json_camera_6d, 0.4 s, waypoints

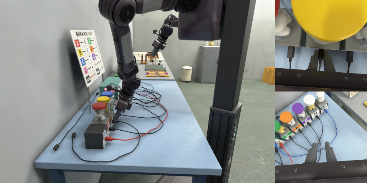R 119 -279 1412, -41 70 59, 63 -25 74, 20. L -109 136 923, -39 87 31, 6 -32 95, 13. Base. Camera 462, 0 -95 -31
{"right": {"position": [0.119, -0.279, 1.412], "rotation": [-0.659, -0.671, 0.339, 0.630, -0.247, 0.736], "gripper": 0.020}, "left": {"position": [-0.109, 0.136, 0.923], "rotation": [-0.919, -0.387, -0.074, 0.058, -0.317, 0.947], "gripper": 0.013}, "base": [0.000, 0.000, 0.000]}

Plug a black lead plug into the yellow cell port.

{"right": {"position": [0.120, -0.279, 1.411], "rotation": [-0.659, -0.671, 0.339, 0.630, -0.247, 0.736], "gripper": 0.020}, "left": {"position": [-0.107, 0.136, 0.922], "rotation": [-0.921, -0.383, -0.074, 0.055, -0.315, 0.948], "gripper": 0.025}, "base": [0.000, 0.000, 0.000]}
